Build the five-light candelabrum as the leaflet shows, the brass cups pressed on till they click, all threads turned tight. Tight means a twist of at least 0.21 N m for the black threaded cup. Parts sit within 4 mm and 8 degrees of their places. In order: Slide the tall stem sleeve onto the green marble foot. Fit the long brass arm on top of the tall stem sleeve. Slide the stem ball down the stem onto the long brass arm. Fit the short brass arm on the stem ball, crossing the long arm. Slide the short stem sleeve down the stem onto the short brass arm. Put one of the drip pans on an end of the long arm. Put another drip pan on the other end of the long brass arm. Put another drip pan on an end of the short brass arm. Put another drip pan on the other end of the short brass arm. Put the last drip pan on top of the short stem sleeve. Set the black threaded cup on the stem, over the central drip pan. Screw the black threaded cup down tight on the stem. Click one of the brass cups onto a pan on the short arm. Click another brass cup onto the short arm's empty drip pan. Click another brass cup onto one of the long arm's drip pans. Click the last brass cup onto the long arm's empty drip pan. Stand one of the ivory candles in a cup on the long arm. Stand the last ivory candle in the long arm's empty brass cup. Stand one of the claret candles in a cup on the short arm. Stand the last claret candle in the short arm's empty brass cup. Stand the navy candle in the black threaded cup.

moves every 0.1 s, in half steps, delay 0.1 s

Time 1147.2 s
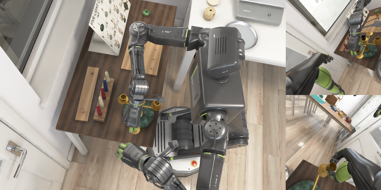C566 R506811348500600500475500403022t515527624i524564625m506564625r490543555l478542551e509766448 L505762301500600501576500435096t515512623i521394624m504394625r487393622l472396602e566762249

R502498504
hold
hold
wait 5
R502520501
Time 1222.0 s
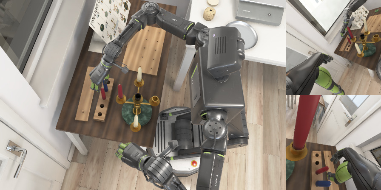C566 R463816401500600500430500429036t515522624i523572625m506572625r490540566l479539560e523769482 L505762301500600501576500435096t515512623i521394624m504394625r487393622l472396602e567762249

hold
R502500504
R500514503
R502532501
R503544500e501514498
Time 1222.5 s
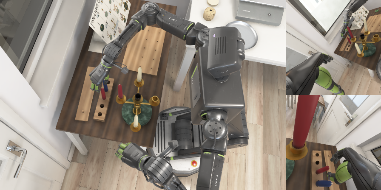C566 R462820401500600500430500429036t515522624i523572625m506572625r490540566l479539560e523771481 L505762301500600501576500435096t515512623i521394624m504394625r487393622l472396602e567762249

R502548501
R502544501
R503536502
R502520501
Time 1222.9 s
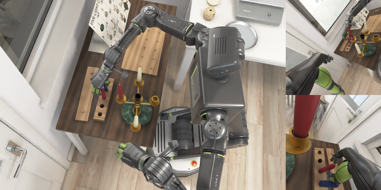C566 R463829401500600500430500429036t515522624i523572625m506572625r490540566l479539560e523774481 L505762301500600501576500435096t515512623i521394624m504394625r487393622l472396602e567762249

hold
hold
hold
Rt500512500i500488500m500488500
hold
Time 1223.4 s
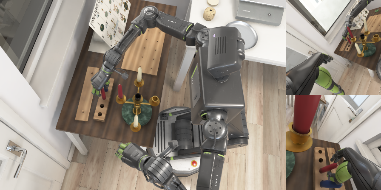C566 R463831401500600500430500429030t515524624i524570626m506570626r490540566l479539560e523775481 L505762301500600501576500435096t515512623i521394624m504394625r487393622l472396602e567762249

Rt500512500i500488500m500488500
Rt500503499i500498499m500498499l500500499
Rt501506497i499496498m500497498r500500498l500500498
Rt502512496i499494498m500496497r500500497l501500497
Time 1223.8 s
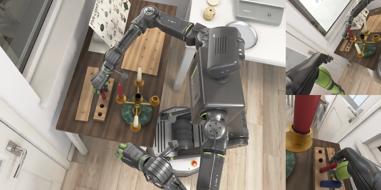C566 R462831401500600500430500429013t515533624i524561625m506560625r490540566l478539559e523775481 L505762301500600501576500435096t515512623i521394624m504394625r487393622l472396602e567762249

R503484502t502512496i499493498m500495498r500500497
R503456502t501511497r500500497l501501497
R512428504500494500500t501511497i499493498m500495498r500500497
R527408507500480500500r500500497l501500498
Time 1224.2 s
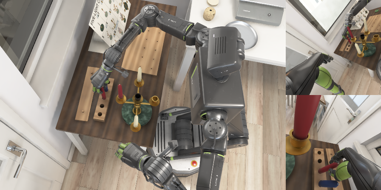C566 R463822401500600500431500428011t515534623i524560625m506559624r490540562l479540556e523772482 L505762301500600501576500435096t515512623i521394624m504394625r487393622l472396602e567762249

R542398511500470500500i499493498r500500497l500500498
R551398512500466500500
R552402514500462500500r500501497l500500498e513458519
R552402514501460498500
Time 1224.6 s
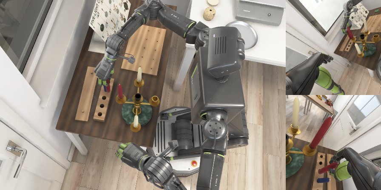C566 R473801404499600500451500413010t515534624i524560625m506559624r491540559l479540553e527763487 L505762301500600501576500435096t515512623i521394624m504394625r487393622l472396602e567762249

R557404510501462498500l500501498
R565412503498462499500r499501499
R574426495498460499500
R586442484501460498500
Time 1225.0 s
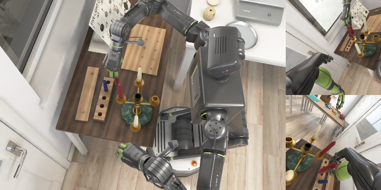C566 R486782404499600500478499402010t515534624i524560625m506559624r490542557l478541551e528757489 L505762301500600501576500435096t515512623i521394624m504394625r487393622l472396602e567762249

R595452476501462498500t502512497i498493498r500501499l500501499e498480496
R599458471501462498500e496474492
R601464468501462498500
R597470462500462500500
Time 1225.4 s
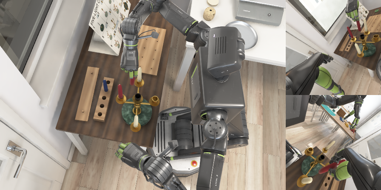C566 R507773398499600500507500400010t515534624i524560625m506559624r490542556l478542551e527752487 L505762301500600501576500435096t515512623i521394624m504394625r487393622l472396602e566762249

R592482453498462499500
R584496440500462497500
R573506437500464497500
R558510445500472500500
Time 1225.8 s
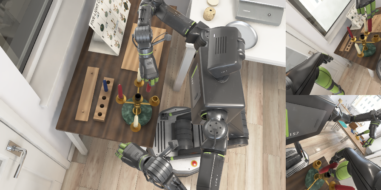C566 R524771387500600500532500405010t515534624i524560625m506559624r490542556l478542551e522750480 L505762301500600501576500435096t515512623i521394624m504394625r487393622l472396602e566762249

R539508464500482500500e480492463
hold
R506498502
R502498504498500499500
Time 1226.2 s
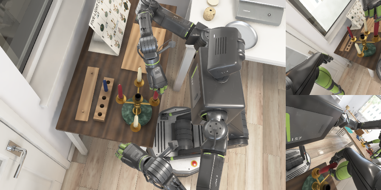C566 R530773381500600500543501410010t515534624i524560625m506559624r490542556l478542551e517749472 L505762301500600501576500435096t515512623i521394624m504394625r487393622l472396602e566762249

hold
hold
Rt503512496i499492497r500501500
hold
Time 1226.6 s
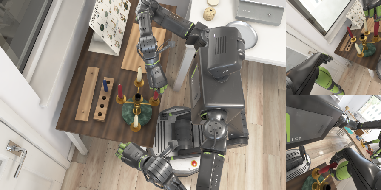C566 R530773380500600500543500410010t515534624i524560625m506559624r490543556l478542551e517750472 L505762301500600501576500435096t515512623i521394624m504394625r487393622l472396602e566762249

hold
hold
R499504504500500497500
R496510505
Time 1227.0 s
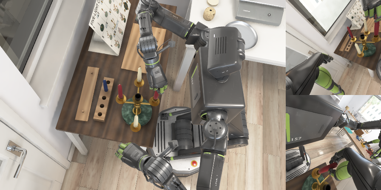C566 R530773381501600500543500410010t515534624i524560625m506559624r490543556l478542551e517750472 L505762301500600501576500435096t515512623i521394624m504394625r487393622l472396602e566762249

R496512505500500497500
R499510504500500497500
R502510504
R502510504
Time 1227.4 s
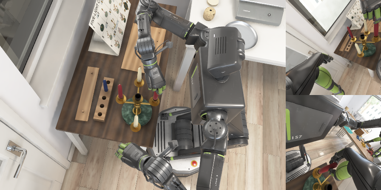C566 R529776381503600500543499410010t515534624i524560625m506559624r490543556l478542551e517752472 L505762301500600501576500435096t515512623i521394624m504394625r487393622l472396602e566762249

R502512501
R502516501
R503522502
R503524502
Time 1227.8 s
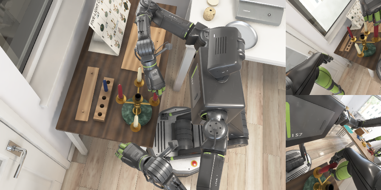C566 R529779381503600500543499410010t515534624i524560625m506559624r490543556l478542551e517754473 L505762301500600501576500435096t515512623i521394624m504394625r487393622l472396602e566762249

R500520503
R500514503
hold
hold
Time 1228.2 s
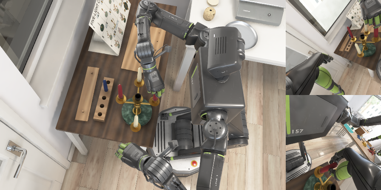C566 R529783381503600500543498410010t515534624i524560625m506559624r490543556l478542551e517757474 L505762301500600501576500435096t515512623i521394624m504394625r487393622l472396602e566762249

hold
Rt501506498i499496499m500497499
Rt500501500i500499500m500499500
R503498502t500498500i500502500m500502500
R503492502t500496500i500504500m500504500
R503470502t500490500i500511500m500511500r500499502l500499501
R502444504t500489500i500510500m500511500r500500504l501498505
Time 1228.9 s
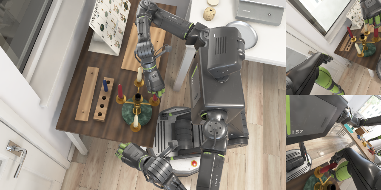C566 R529781381503600500543499410021t515529624i524566625m506564625r490543556l478541551e517756473 L505762301500600501576500435096t515512623i521394624m504394625r487393622l472396602e566762249

R502420507t500492500r500499504l500499504e502450491
R498410513500502500500t500497500m500503501r500498506l501498504
R480436530500504500500r500498505l500499504
R462476549500506500500r500499504l501499504
